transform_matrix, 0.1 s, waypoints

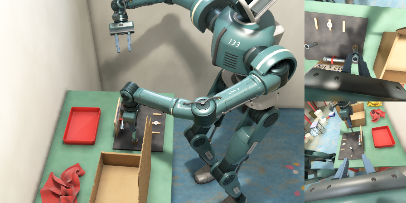R 418 -341 251, 25 71 -66, 93 -36 -4, 40. L 533 -7 122, -1 -1 -100, 63 77 -1, 18. Base. Camera 919 1006 1413, -29 -62 -73, -89 45 -2
right matrix: 0.265 0.931 0.251 0.418 0.606 -0.363 0.708 -0.341 0.750 -0.036 -0.660 0.251; gripper: 0.040
left matrix: -0.773 0.635 -0.010 0.533 0.635 0.773 -0.006 -0.007 0.004 -0.011 -1.000 0.122; gripper: 0.018
base: 0.000 0.000 0.000

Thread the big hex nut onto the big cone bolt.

right matrix: 0.267 0.931 0.249 0.419 0.607 -0.363 0.707 -0.341 0.748 -0.037 -0.662 0.251
left matrix: -0.764 0.646 -0.007 0.533 0.646 0.764 -0.011 -0.007 -0.002 -0.012 -1.000 0.121; gripper: 0.000
